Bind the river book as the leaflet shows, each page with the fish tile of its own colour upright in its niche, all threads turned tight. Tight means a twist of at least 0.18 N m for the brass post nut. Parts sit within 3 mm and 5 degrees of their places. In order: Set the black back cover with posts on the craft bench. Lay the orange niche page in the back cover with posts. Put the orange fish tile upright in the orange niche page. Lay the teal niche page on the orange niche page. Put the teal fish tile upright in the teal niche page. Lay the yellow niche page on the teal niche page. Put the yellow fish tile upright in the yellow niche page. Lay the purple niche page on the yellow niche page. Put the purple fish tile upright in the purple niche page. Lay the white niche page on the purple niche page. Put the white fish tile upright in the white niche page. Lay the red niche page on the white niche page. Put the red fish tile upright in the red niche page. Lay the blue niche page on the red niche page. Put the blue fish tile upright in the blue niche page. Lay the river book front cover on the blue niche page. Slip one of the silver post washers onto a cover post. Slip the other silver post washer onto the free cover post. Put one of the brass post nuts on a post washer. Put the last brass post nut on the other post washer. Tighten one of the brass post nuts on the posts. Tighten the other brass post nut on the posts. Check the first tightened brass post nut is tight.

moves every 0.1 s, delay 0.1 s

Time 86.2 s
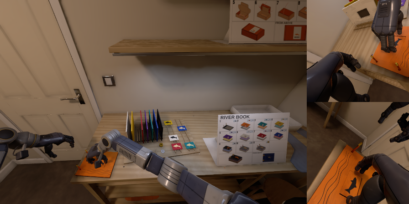C535 R423657328499600502400499506062t515508624i524585625m507586625r490540566l478540558e519613294 L378638332500600500439500421063t515492624i524414626m506414625r490460566l478461560e385607243

Rl501500501
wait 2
Rl500499501
hold
R513494501499502501500t500509500i500492500m500492500 L512494503500502501500t500491500i500507500m500508500
R533484505497505502500t500513500i500488500m500488500 L531485511502506501500t500487500i500511500m500512500e499497509
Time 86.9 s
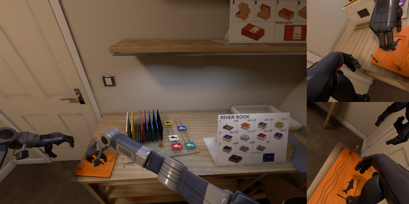C535 R423655328499600502400499506062t515508624i524585625m507585625r490540566l478539560e520613294 L379638332500600500439500421063t515492624i524414626m506414625r490460566l478461560e385607244

R548478508496508503500i500488500m500488500 L545479517503508502500t500488500i500511500m500512500e500496513
R553476509495509504500t500510500m500490500 L549478518503508502500t500489500i500512500m500512500e501496517
R552476509495509504500t500502500i500498500m500499500l501500499 L548478518504508502500t500491500i500513500m500512500e502495519
R551477508495509503500i500496500m500498500l501500500 L547479518504508502500t500491500i500514500m500512500e503494522
R550477508495509503500t500499500i500498500 L547480518504508502500t500490500i500507500m500506500e504493524
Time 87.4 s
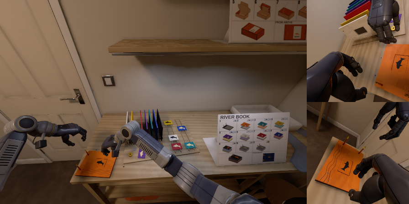C535 R447643332492600495403493522035t515522624i524572626m507572625r490540566l479539559e539624292 L402627342496600506428502431027t515475624i524433626m506434626r490460566l478461560e385604253

R551476509495508503500t501505499i500497499m500496499r500501499l500500499 L547482518504509502500t500491500i500506500m500506500e505492526
R552476509495508503500t500501500i500499500m499500500r500501500l500500501 L549485518504509502500t500498499i499504499m500503499e507492528
R552476509495509503500t500505500i500497500m500499500r500500499l500500499e522503498 L550490518504509502500t501494498i499507498m500507498r500500498l501500498e510493529
R551477508495509503500t500501501i500500501m500499501r500500501l500500501 L550494519504509502500t500499499i500502499m500501499r500500501l501500500e513494529
R551477508495508503500t500503500i500499500r501500500l501500500 L550497519504509502500t501492498i500503499m500503499r500500499l500500499e516494530
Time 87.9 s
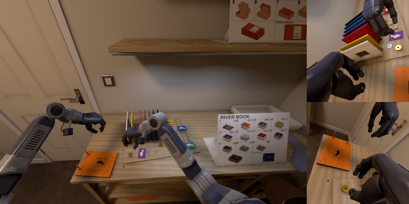C535 R475630338484598489409489539029t515525624i524568625m506570625r490540566l479539559e552627288 L428619353494599514417503445007t515465623i523444625m506443624r490460565l479461559e390599268

R551476508494508503500t500499500i500501500r500500501l500500501 L551499519504509502500t501488496i499505498m500504498r500500497l500500498e518495530
R551476508495508503500t500499500 L551500519504509502500t501485495i499507497m499507497r500500497l501500497e520494530
R552476509495509503500 L550499519504509502500t499505503i500496502m500497502r500500502l500500501e522493529
R552476509495509503500 L550499519504509501500t499507503i500497502m500497502r500500502l500500502e525492529
R551477508495508503500 L550500519504509502500t499508503i500496501m501495502r500500502e527491528
